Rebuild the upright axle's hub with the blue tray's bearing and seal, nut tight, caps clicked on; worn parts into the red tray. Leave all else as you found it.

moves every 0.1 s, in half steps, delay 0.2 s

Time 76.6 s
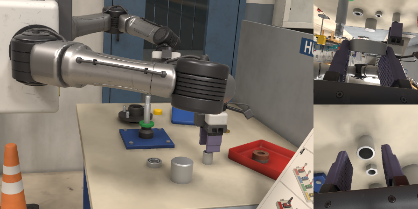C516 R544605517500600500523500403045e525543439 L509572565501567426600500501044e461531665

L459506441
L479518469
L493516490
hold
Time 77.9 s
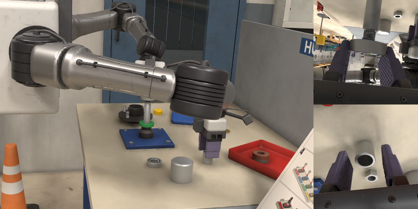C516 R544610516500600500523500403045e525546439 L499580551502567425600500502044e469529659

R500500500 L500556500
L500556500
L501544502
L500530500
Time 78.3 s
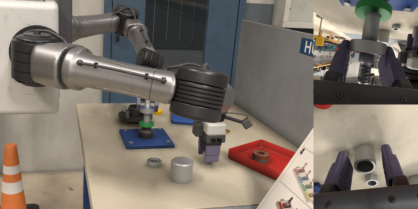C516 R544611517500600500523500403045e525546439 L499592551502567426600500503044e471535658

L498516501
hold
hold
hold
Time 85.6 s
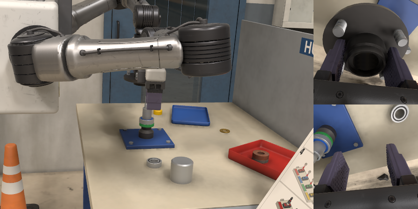C516 R504583523500600500503500400058e526528445 L495566572499600500549501413058e471504649

R511572434499514498500 L521496420500482500500e548482426
R507582454499510498500 L513510452499488498500e532500451
R504578478500506500500 L506514481e515504480
R503564493 L503504498e504502495
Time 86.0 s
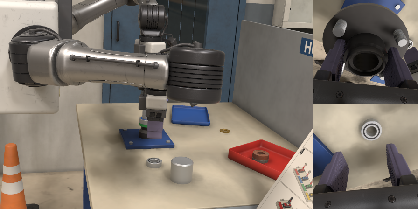C516 R506599509500600500493500400058e521539430 L499567555500600500560500420058e482501633

R503542498 Le499498498
hold
R502502499
hold
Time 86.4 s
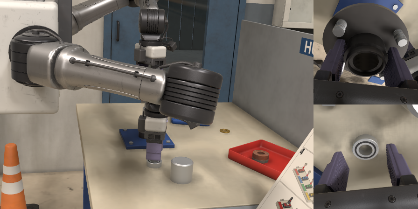C516 R506608507500600500492500400058e520544429 L499569555500600500561500421058e483502632

R501500502
hold
hold
L503492501
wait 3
R501512502 L502506499
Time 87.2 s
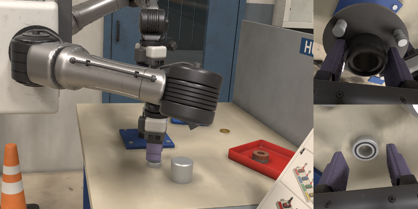C516 R506608508500600500492500400058e520544429 L499569555500600500561500421058e483502632

R501526502 L502522499
R501528502 L500532500e511516495
R503522501 L501532502e509516496
R503512501 L501532502e509516496
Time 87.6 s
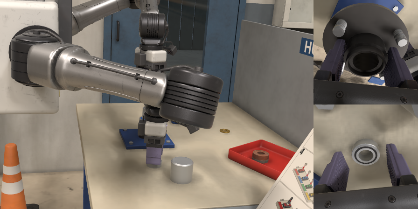C516 R506613508500600500492500400058e520547430 L499574555501600500561500420058e484505632

L501532502e509518496
L500536500498502501500e510520493
L500538500501506502500e513522494
L500532500501524502500e512522492
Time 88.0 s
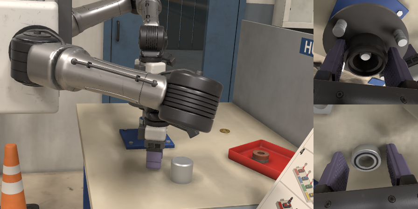C516 R507614508500600500492500400058e520548430 L499583555500600499560499420058e487509631

L502524499500544500500e509522499
L501520502499552498500e506524498
L501520502500548500500e506518498
L500518500498530501500e504516499
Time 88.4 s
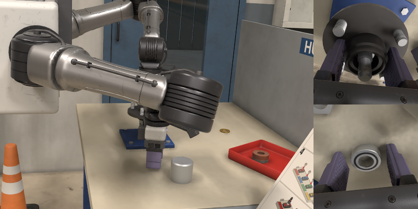C516 R507614508500600500492500400058e520548430 L499590555500600500536500407058e489515630

L500498500500512500500
hold
hold
R500500500500500500460 L501500502500498500514
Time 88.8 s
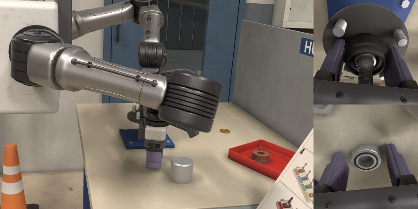C516 R507614508500600500492500400058e520548430 L499593555500600500523500403058e490517630

R500500500500500500460
R500500500500500500460
hold
R501498502500500500460
R500498500500500500460 L500500500
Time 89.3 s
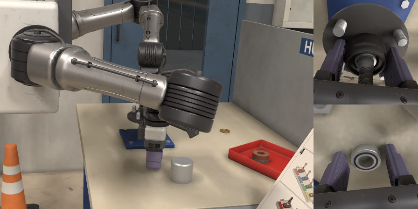C516 R506614508500600500492500400046e520548430 L499593555500600500523500403061e490517630

R500500500500500500490
R500500500500500500490
R500500500500500500490 L500496500
L500476500
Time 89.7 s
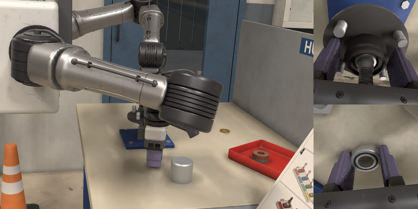C516 R507614508500600500492500400039e520548430 L499593555500600500523500403072e490517630

R500494500 L500450500e486466505
R500474500 L500428500e478452507
R501450502 L503420501e477454509
R501424502 L517430508e479466512
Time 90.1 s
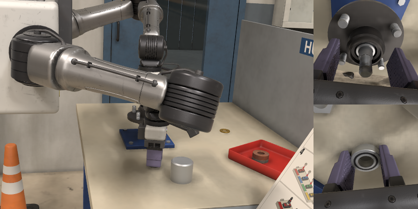C516 R506612508500600500492500400039e520547430 L499584555500600500523500403072e487511631

R501406504500498500500 L539450517500500500480e484484516
R498406518500492500500 L566478530e491504518
R494418538500486500500 L586502540e499520516
R491430562500478500500 L595516546e505530511
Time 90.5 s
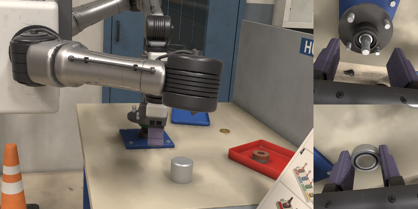C516 R506594509500600500494500400039e521536430 L507573558500600500523500403070e484507634

R488440578500472500500 L596522548500500500500e509532506
R485446588500468500500 L595530546e513534501
R486452589500466500500 L593536543e517536493
R486458592500466500500 L592542542e519540489
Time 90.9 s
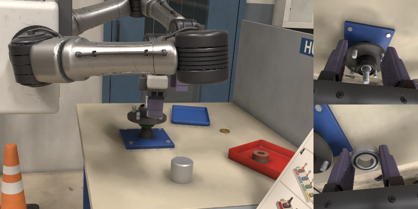C516 R504580525500600500514500401039e527527447 L528577568499600499523500403052e486513636

R485468595501468502500 L593544543e522538483
R485478598502468499500 L593542543
R486490592502470499500 L592542542
R490508563500480500500 L586546540
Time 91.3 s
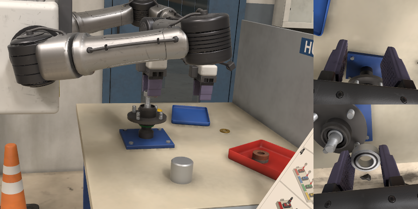C516 R501573546500600500538500408039e529522470 L548586577499600499523500403052e490522632

R494520531500490500500 L581550537
R498516508 L563562525
L542574515e516546470
R500502500 L521570510
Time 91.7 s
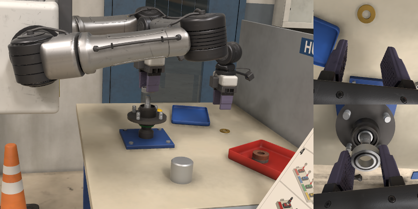C516 R499575555500600499548499412039e530524479 L565597585499600499524499403052e496533625

L507556503
L500532500
hold
hold
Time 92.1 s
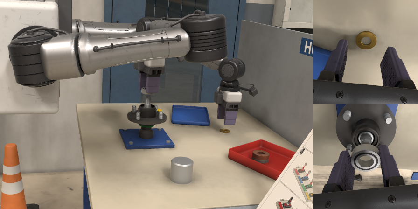C516 R499575555500600500547499412039e530524480 L567608587500600500523500403052e497540622

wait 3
R499500498
L499500498
R499500498
hold
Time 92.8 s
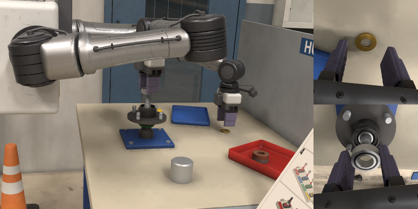C516 R499575555500600500547499412039e530524479 L567608586500600500523500403052e497540622

hold
R500512500 L500516500
R503526501 L500532500
R500534500 L500538500
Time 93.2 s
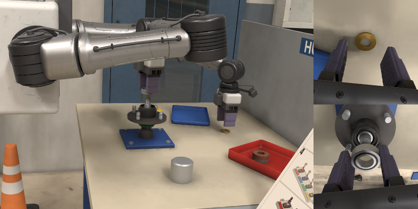C516 R499576555500600500547499412039e530525479 L567609586500600500523500403052e497541622

R500532500503506501500 L500528500
R500528500503530501500e499508503 L500516500
R500524500500554500500
R500520500500566500500
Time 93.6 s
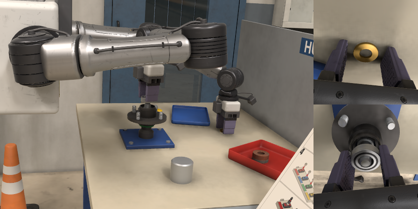C516 R499584555500600500539500408039e530528479 L567616586500600500523500403052e498545621

R500520500500564500500
R500512500500540500500
hold
hold
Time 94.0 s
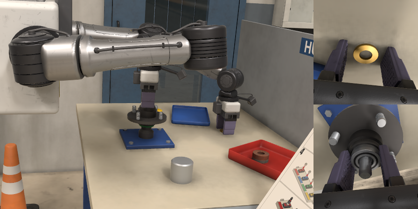C516 R499587555500600500498500400039e530530480 L567616586500600500523500403052e498545621

hold
R500500500500500500517 L500500500500500500460
L500500500500500500460
L500500500500500500460
L500500500500500500460
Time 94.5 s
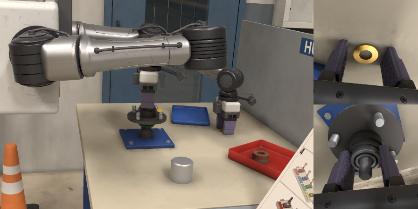C516 R499587555500600500497500400039e530530480 L567616586500600500523500403047e498545621

L500500500500500500462
hold
R500488500 L500486500
R500466500 L500462500
